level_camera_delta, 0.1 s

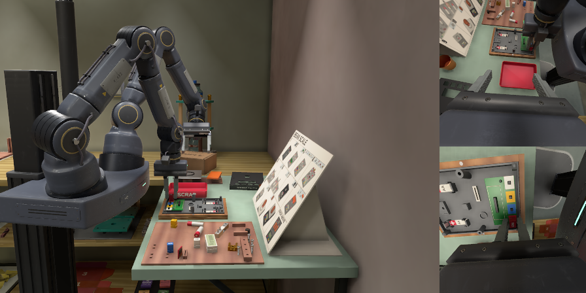R -167 406 1183, 0 100 -1, -100 0 -4, 19. L -92 284 1374, 3 71 -71, -100 0 -3, 90. Base. Camera 443, 0 19 98, 100 -1 0

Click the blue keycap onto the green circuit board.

R499492499500500500509 L500500500 B500500500
